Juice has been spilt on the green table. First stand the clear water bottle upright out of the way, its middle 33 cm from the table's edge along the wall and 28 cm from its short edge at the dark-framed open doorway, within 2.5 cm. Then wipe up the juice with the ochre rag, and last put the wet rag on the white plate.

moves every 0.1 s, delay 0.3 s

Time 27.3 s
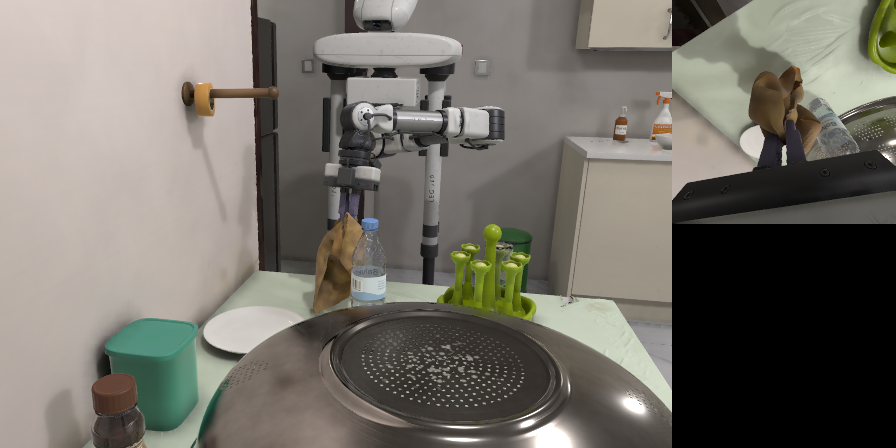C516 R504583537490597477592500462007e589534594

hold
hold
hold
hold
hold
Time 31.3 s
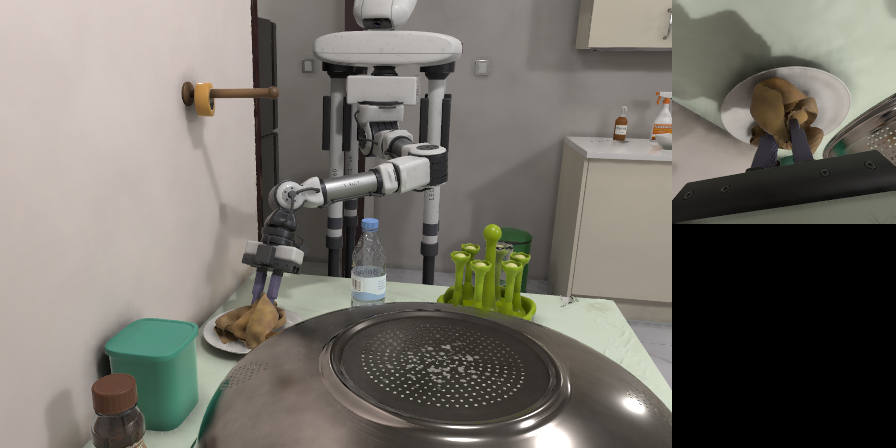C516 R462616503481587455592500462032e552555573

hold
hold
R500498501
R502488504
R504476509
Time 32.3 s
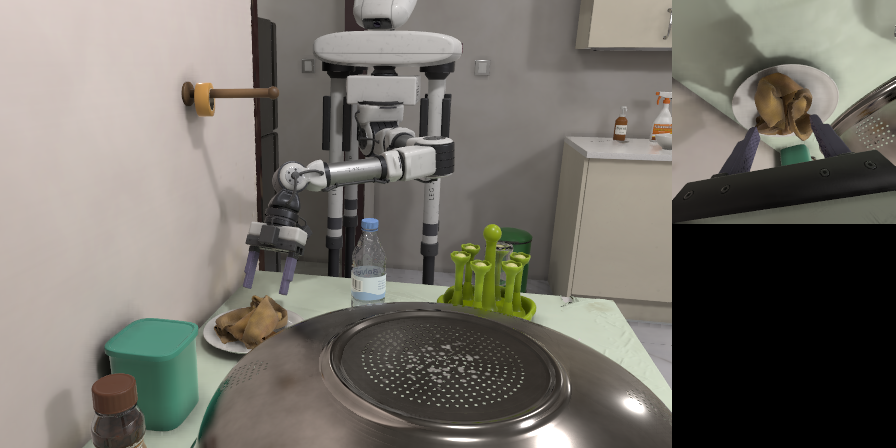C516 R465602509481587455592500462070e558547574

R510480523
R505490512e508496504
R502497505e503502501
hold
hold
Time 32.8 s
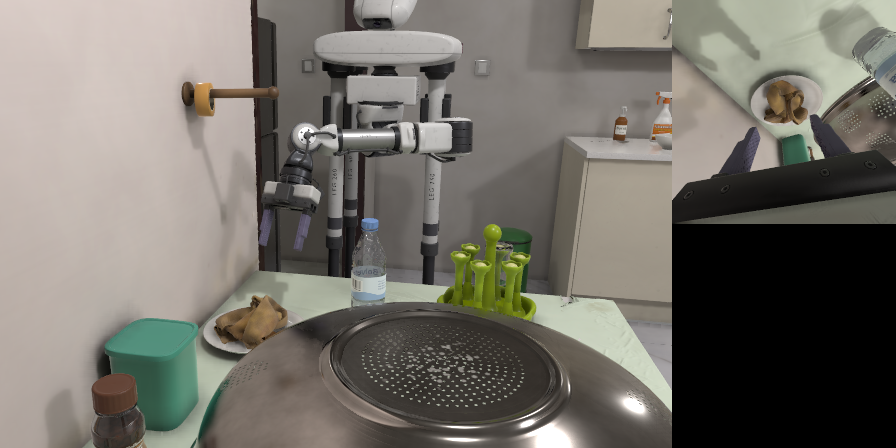C516 R471588522481587455592500462070e567539579

hold
hold
hold
hold
hold
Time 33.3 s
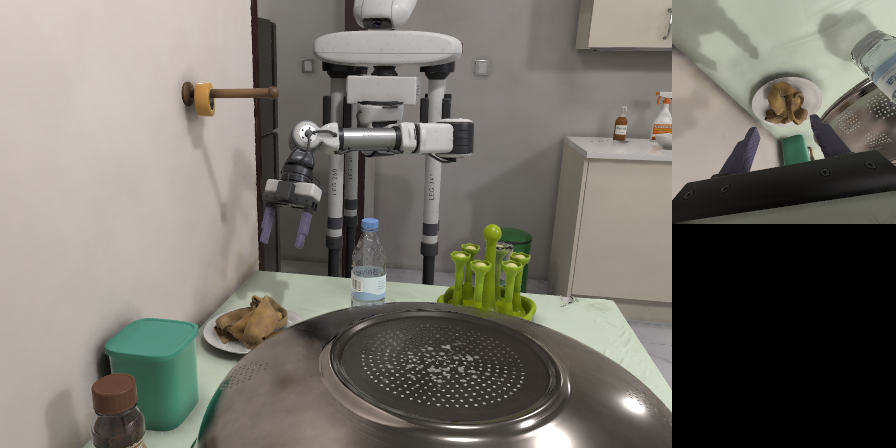C516 R471589523481587455592500462070e567539579

hold
hold
hold
hold
hold
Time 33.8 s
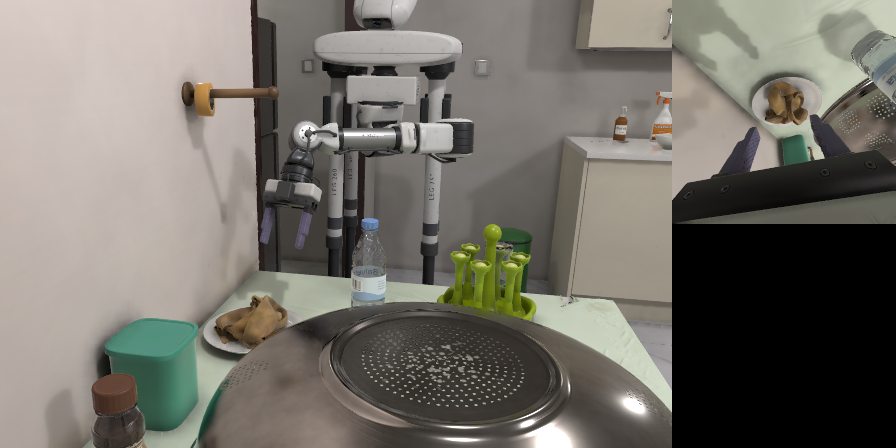C516 R471589523481588455592500462070e567539579

hold
hold
hold
hold
hold
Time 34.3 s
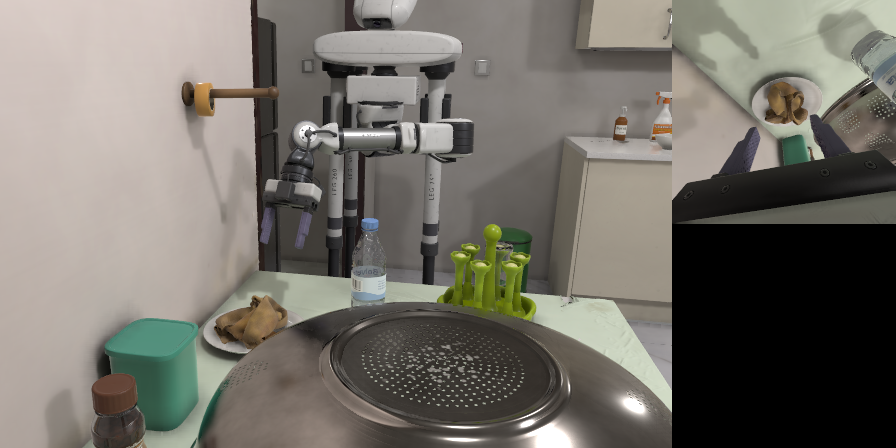C516 R471589523481588455592500462070e567539579

done
